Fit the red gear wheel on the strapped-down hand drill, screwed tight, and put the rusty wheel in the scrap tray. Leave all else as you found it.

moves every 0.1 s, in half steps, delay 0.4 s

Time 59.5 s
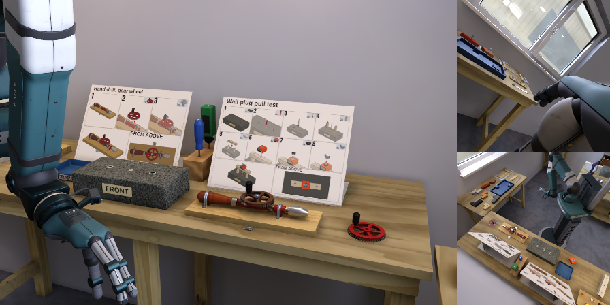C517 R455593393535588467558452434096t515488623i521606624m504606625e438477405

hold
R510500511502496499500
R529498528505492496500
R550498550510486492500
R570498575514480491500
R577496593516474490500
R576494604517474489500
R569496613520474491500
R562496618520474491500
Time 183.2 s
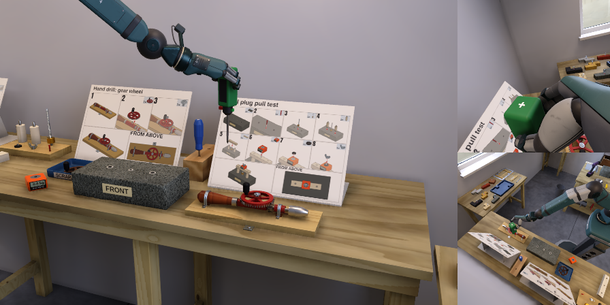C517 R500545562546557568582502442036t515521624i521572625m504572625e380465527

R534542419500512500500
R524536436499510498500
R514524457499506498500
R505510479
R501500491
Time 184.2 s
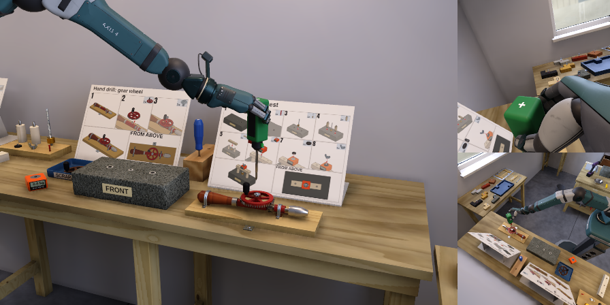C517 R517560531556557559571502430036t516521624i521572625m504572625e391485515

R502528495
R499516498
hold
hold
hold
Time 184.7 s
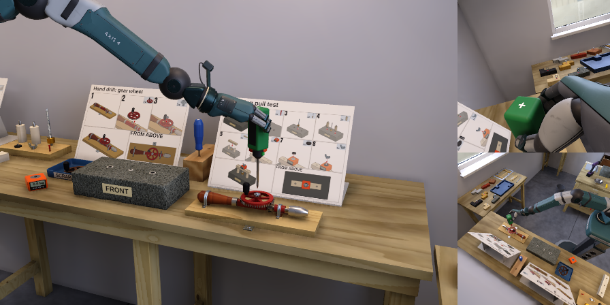C517 R518566531557557559571503429036t515521624i521572625m504572625e392489514

hold
R497502499
R496506501
R496508501
R498506501
hold
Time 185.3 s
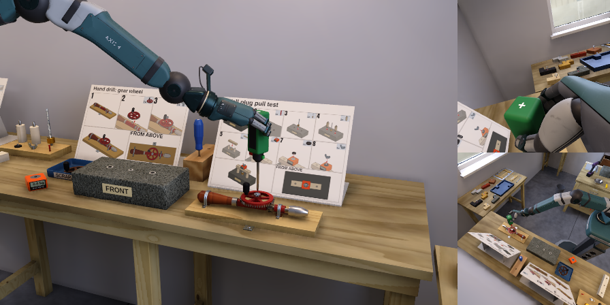C517 R518567531557557559571503429036t515521624i521572625m504572625e392491514

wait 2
R497502499
R497506499
R499508498
R500510500
hold
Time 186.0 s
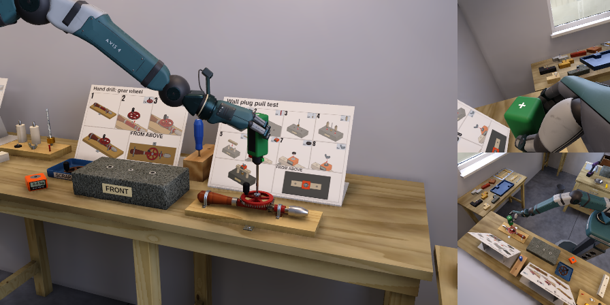C517 R517569531557557559571503429036t515521624i521572625m504572625e393492514

R498510501
hold
hold
R499510503
hold
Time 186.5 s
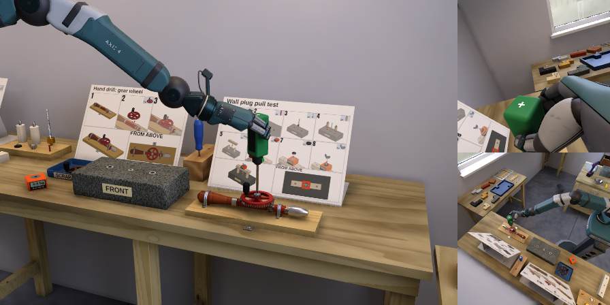C517 R517570530558556559571502429036t516521624i521572625m504572625e393493514

hold
R499512503
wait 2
R498512501499500503500
hold
R498512501
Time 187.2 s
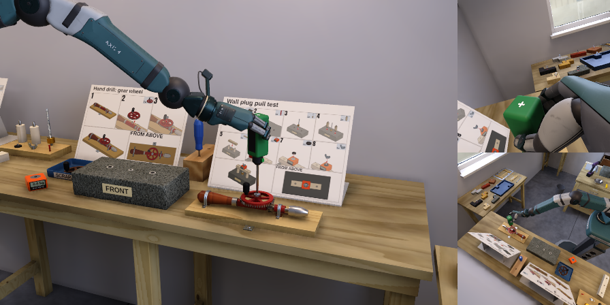C517 R518570531558556559571502429036t516521624i521572625m504572625e393493514

hold
R498514501
hold
Rt501533489i499476493
hold
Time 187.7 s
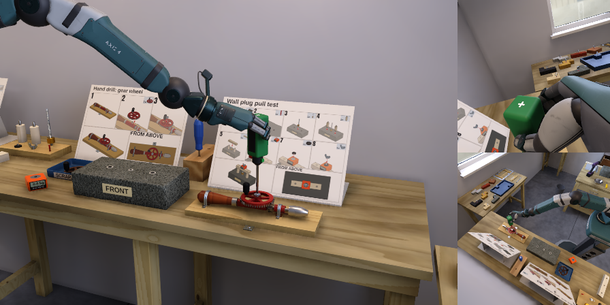C517 R517570531557556559571502430036t516521624i521572625m504572625e393493514

hold
R498514501
hold
R500514500
R500516500
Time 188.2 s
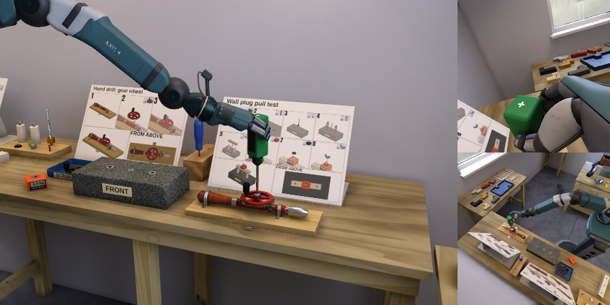C517 R517570531558556559571502430036t516521624i521572625m504572625e393493514

hold
hold
hold
hold
R498516501
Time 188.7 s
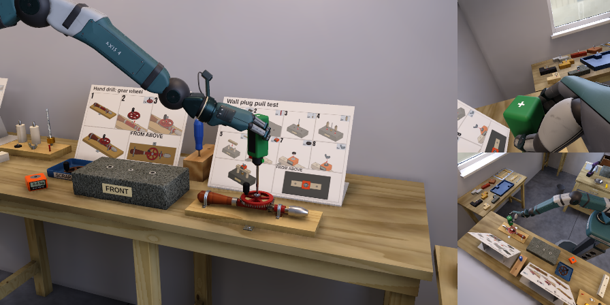C517 R518570531558556559571502430036t516521624i521572625m504572625e393494514

hold
hold
hold
hold
Rt500533488m501489497
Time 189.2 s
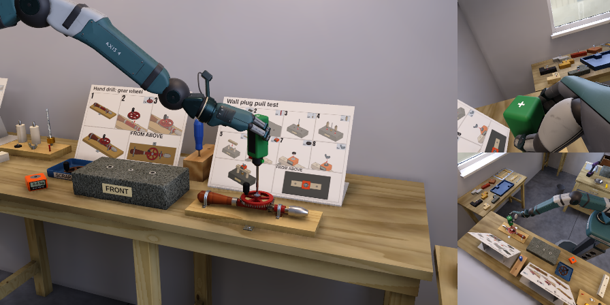C517 R517571531558556559571502430036t516521624i521572625m504572625e393494514

R500512500
hold
hold
R497512499
hold
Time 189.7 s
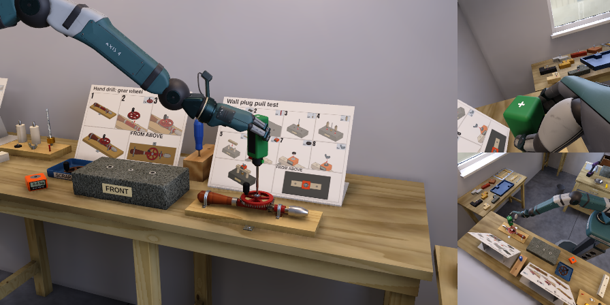C517 R517571531557556559571502430036t516521624i521572625m505572625e393494514

hold
R500512500
hold
hold
hold
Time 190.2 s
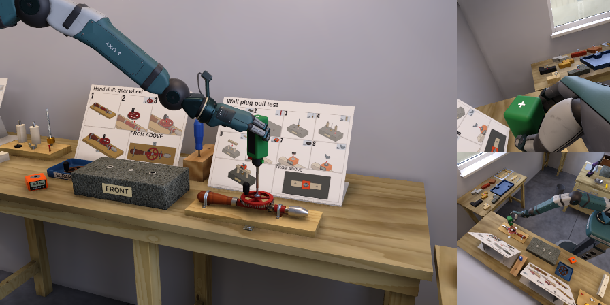C517 R517571531557556559571502430036t515521624i521572625m505572625e393494514

hold
hold
hold
hold
Rt504531490m499487496
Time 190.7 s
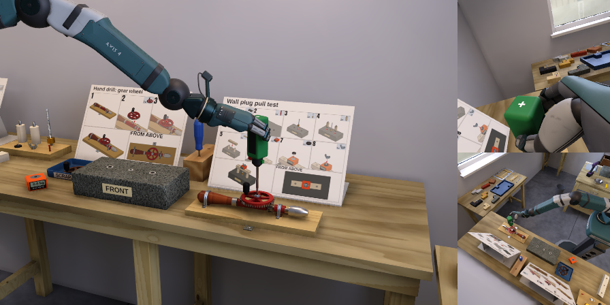C517 R517571531557556559571502430036t514522624i521572626m505573626e393494514

hold
R500514489i498474491m499484494
Rt508528492
hold
hold
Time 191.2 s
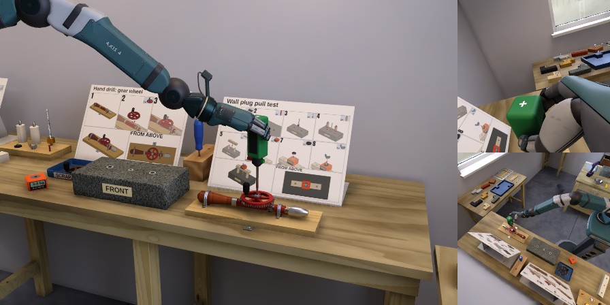C517 R517571532557557560571502430035t511524623i522573626m505576627e393494515

R502510487
R500504489501502502500t510529491
R500498489
R500494489500502500500
R500490489t512529491i500474492m500483494
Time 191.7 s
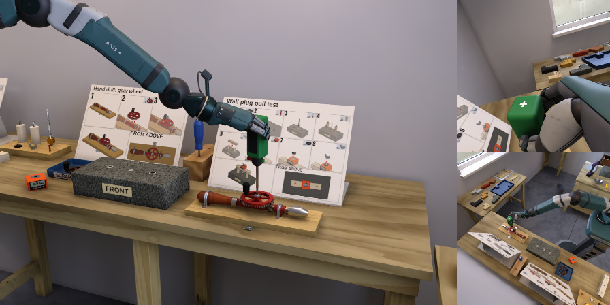C517 R517571533556557560572502430035t511524623i521573626m505575627e393494515

R500484489
R502480489t514530491
R502474489
R502466489t515531491
R502458487501502496500t509531491i499476492m500485495
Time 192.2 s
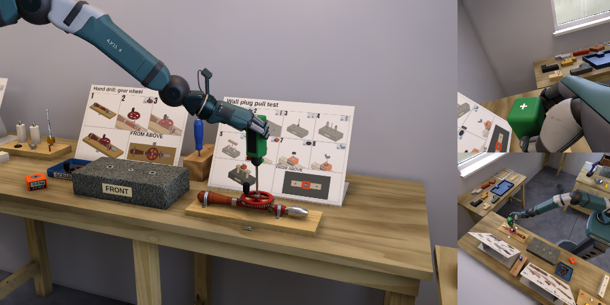C517 R517570534555558560572503431035t509523623i521572626m505575626e393492516

R502458487
hold
Rt506534489m500489496
hold
R499500498
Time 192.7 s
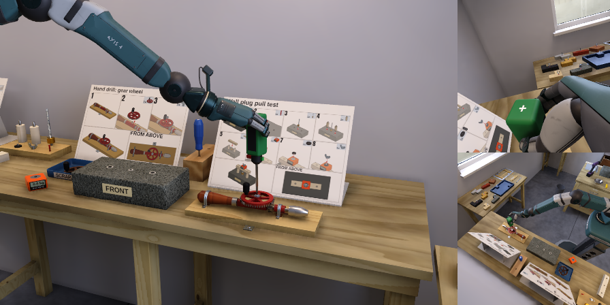C517 R518566534556557560572503431036t510521624i522571626m505573626e392490516

hold
R497496499t506534489
R497496499
hold
hold
